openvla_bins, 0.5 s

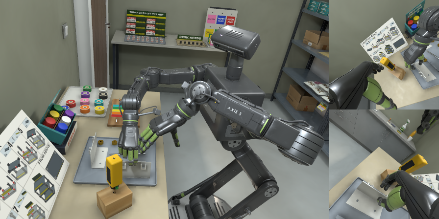R -124 194 1030, -8 86 51, 6 51 -86, 26, tips 15 26 124, 24 68 125, 7 67 125, -10 40 66, -21 39 60. L -16 113 844, -9 86 50, 98 -2 20, 96, tips 15 12 123, 21 -106 124, 4 -106 125, -13 -107 122, -28 -104 102. Base. Camera 1652, 9 -86 -50

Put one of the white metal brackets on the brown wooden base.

126 146 139 128 128 129 32 128 132 127 128 125 128 128 125 128 128 128 128 127 128 127 128 128 128 128 128 128 255 128 128 128 128 128 128 128 128 128 128 128 128 128 128 128 128 128 128
